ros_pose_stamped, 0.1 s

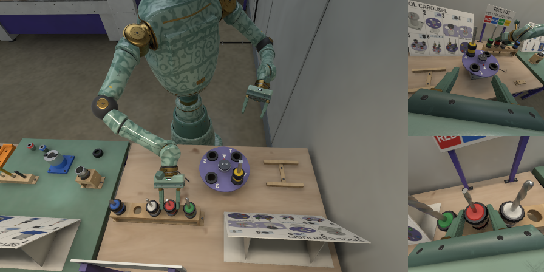R 570 -500 156, 63 -51 -59, -63 -77 0, 49. L 499 16 252, 42 -81 -41, -89 -46 1, 75. Base. Camera 876 -550 971, -47 36 -81, 64 77 -3
right_pose: {position: {x: 0.5703, y: -0.4999, z: 0.1559}, orientation: {x: 0.839, y: -0.299, z: 0.428, w: 0.154}}
right_gripper: {position: 0.0491}
left_pose: {position: {x: 0.4987, y: 0.0160, z: 0.2524}, orientation: {x: 0.716, y: -0.436, z: 0.464, w: 0.286}}
left_gripper: {position: 0.0750}
base: {forward: 0.0000, left: 0.0000, turn_left: 0.000}

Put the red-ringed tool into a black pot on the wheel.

right_pose: {position: {x: 0.5664, y: -0.4914, z: 0.2070}, orientation: {x: 0.840, y: -0.288, z: 0.434, w: 0.149}}
right_gripper: {position: 0.0389}
left_pose: {position: {x: 0.4975, y: 0.0170, z: 0.2530}, orientation: {x: 0.716, y: -0.436, z: 0.465, w: 0.286}}
base: {forward: -0.0001, left: 0.0001, turn_left: 0.000}
